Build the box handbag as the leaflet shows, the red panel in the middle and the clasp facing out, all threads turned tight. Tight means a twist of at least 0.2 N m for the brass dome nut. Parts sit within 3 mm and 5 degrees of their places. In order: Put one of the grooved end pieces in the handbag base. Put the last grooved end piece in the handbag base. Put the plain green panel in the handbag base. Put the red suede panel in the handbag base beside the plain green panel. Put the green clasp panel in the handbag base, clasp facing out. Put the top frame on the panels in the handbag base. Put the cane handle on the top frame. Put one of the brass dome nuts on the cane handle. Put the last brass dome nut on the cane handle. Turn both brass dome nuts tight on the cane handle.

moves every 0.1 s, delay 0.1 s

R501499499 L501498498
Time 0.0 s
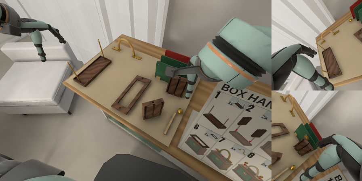C555 R531576305500600500529500596081t513490603i518589604m503590605e598533271 L424565337500600500471500404081t513510603i518411604m503411605e365549269 E516547

B501505500
B502518500
B504533500
L492502502 B506544500
R491498502 B507547501
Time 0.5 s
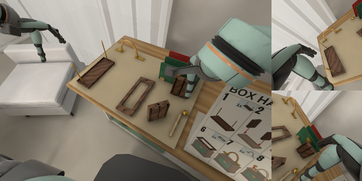C555 R530576306499600500529500596081t513490603i518589604m503590605e598533271 L423565337499600500471500404081t513510603i518411604m503411605e365549269 E516547

B506542501
B504530500
B502514500
hold
hold
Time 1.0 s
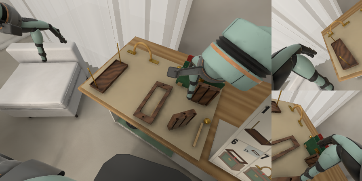C555 R533576304500600500529500596081t513490603i518589604m503590605e601533269 L426565336500600500471500404081t513510603i518411604m503411605e367548269 E516547

hold
hold
hold
hold
hold
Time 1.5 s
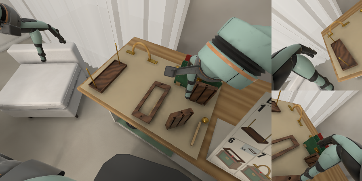C555 R531576305500600500529500596081t513490603i518589604m503590605e599533270 L424566337500600500471500404081t513510603i518411604m503411605e366549269 E516547

hold
hold
R499500499499500501500
R496502498498500503500e501502500
R495504496496500505500e502502499 L499499499
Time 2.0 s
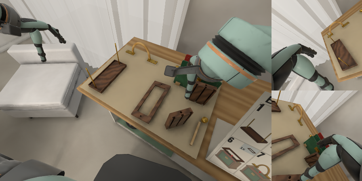C555 R530576305498600498529502596081t513490603i518589604m503590605e598533271 L424565337500600500471500404081t513510603i518411604m503411605e365549269 E516547

R494505494494499508500e504502497
R492506493492500511500e506502496
R490507491489501514500e505504496
R486507489487502517500e508505495
R481505487485504521500e508506495
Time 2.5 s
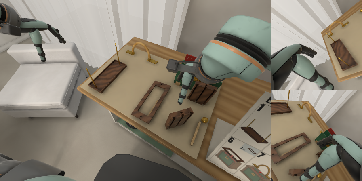C555 R524581300475595481527526593081t513490603i518589604m503590605e601534269 L424565337500600500471500404081t513510603i518411604m503411605e365549269 E516547

R478501486483506526500e509507493
R475494486481509530500e511506491
R473487488478513533500e511506491
R473478493475517537500e510508491
R475468501473522540500e511510490
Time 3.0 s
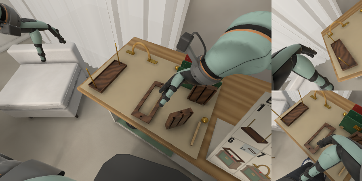C555 R509577294429560463518566573081t513490603i518589604m503590605e605536266 L424565337500600500471500404081t513510603i518411604m503411605e365549269 E516547

R481459512470526542500e511508489
R490453526468530544500e512508488
R503451540466535545500e511509488
R520453553465539546500e513510486
R539460563464542546500e512511486
